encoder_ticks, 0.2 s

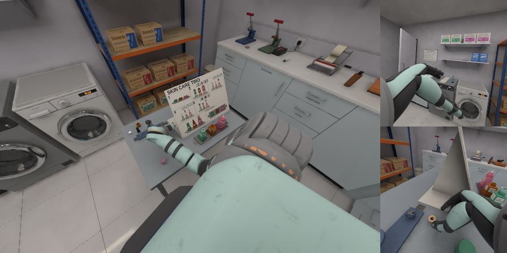R joints 11 1 -4 89 -13 -103 154, 462 -327 39, 54 -15 -82, -26 -97 1, 19, tips 13 17 104, 13 62 106, 5 36 62. L joints -45 55 69 130 118 -44 49, 285 454 470, 65 -61 -46, -76 -51 -40, 81, tips 13 10 103, 18 -89 104, 3 -89 105. Torso joints 410. Base. Head -49 51. Camera 44 -55 657, 41 -47 -78, -75 -66 1
2171,2060,2002,3063,1898,877,3804,19,13,17,104,13,62,106,5,36,62,1532,2676,2831,3531,3385,1542,2602,81,13,10,103,18,-89,104,3,-89,105,410,0,0,2048,1495,2629

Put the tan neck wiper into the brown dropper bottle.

2179,2064,2002,3040,1896,891,3810,14,13,21,104,13,57,105,5,36,62,1531,2677,2831,3532,3384,1543,2604,81,13,10,103,18,-89,104,3,-89,105,410,0,0,2048,1496,2629
